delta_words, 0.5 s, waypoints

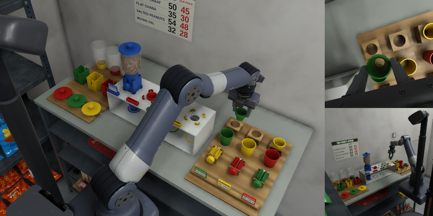R 332 884 910, 12 98 16, 82 -1 -58, 49. Base. Camera 1053, 0 69 72, 100 -1 0

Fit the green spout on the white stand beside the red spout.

R left 180 up 54 away 34 tipaway 0 close 5 B500500500
